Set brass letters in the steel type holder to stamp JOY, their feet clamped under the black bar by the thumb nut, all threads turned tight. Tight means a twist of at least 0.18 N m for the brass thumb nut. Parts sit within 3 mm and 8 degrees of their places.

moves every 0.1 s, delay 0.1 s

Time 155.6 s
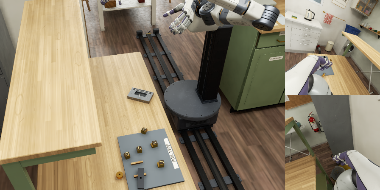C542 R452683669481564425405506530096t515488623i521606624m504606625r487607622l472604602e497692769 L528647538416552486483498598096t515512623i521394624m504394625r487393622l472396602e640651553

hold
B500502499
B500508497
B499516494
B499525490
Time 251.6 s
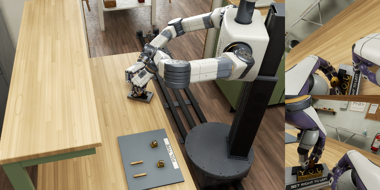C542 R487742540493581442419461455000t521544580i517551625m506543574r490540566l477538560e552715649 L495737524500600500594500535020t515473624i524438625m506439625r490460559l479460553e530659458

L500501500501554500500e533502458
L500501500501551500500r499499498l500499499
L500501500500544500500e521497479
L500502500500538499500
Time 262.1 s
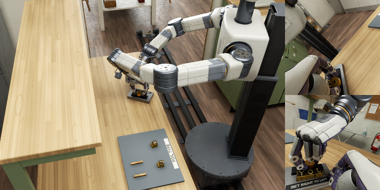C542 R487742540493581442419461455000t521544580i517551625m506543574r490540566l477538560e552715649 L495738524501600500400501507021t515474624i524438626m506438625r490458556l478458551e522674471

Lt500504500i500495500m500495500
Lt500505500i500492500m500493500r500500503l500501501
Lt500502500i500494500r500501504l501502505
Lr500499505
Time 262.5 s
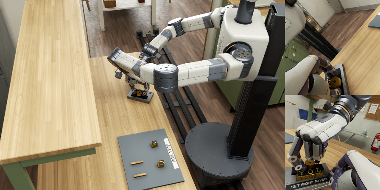C542 R487742540493581442419461455000t521544580i517551625m506543574r490540566l477538560e552715649 L495737524500600500400500507033t515478624i524431626m506431625r490459558l478459552e522673471

L499501499499499500500t500499500r500501505l500501503
L499501500499483500500r500501504l500500502
L499501500500462500500r500501503l500500502e510500476
L500501500501451500500r500500502
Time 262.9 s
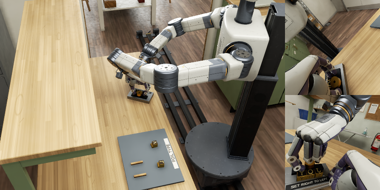C542 R487742540493581442419461455000t521544580i517551625m506543574r490540566l477538560e552715649 L495738525500600499401500489034t515478624i524429626m506430625r490460564l478461557e523674467

L499500500500449500500r500500502l500500502
L499500501501449500500e523498461
L499501500501449500500
L499501500500449500500l501500501
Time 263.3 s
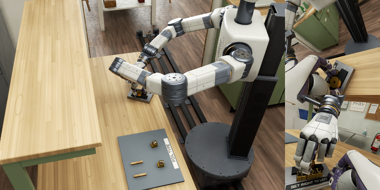C542 R487742540493581442419461455000t521544580i517551625m506543574r490540566l477538560e552715650 L495737525500600499428500430034t515478624i524429626m506429625r490460566l478461559e530674454

L498501499500449500500i499500500e528491467
L498501500501452501500
L499501500501455501500e522484480
L499501500500461501500
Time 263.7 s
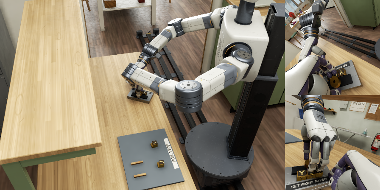C542 R487742540493581442419461455000t521544580i517551625m506543574r490540566l477538560e552715650 L495738524501600499504499400033t515478624i523430625m506429625r490460566l479461559e543668439

L498501500500465500500
L499501500500468500500
L500501500500470500500i501499500e504492498
L500501500500469500500e502506497
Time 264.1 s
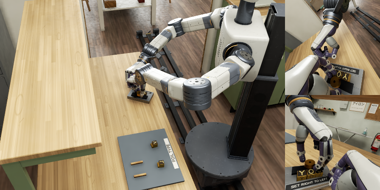C542 R487742540493581442419461455000t521544580i517551625m506543574r490540566l477538560e552715650 L495737524500600499552499415033t515478624i523430625m506429625r490460566l479461559e547663437

L498501500500467500500
L498501500500465500500
L498501500500460500500
L498501500500456500500
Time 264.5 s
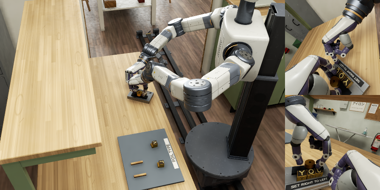C542 R487742540493581442419461455000t521544580i517551625m506543574r490540566l477538560e552715650 L495738524501600500587499450034t515478624i524429625m506429625r490460566l479461559e544666438

L498500500499451500500i499500500
L498500500499449500500e468497537
L498501500499449500500
L499501500499449500500e470500545
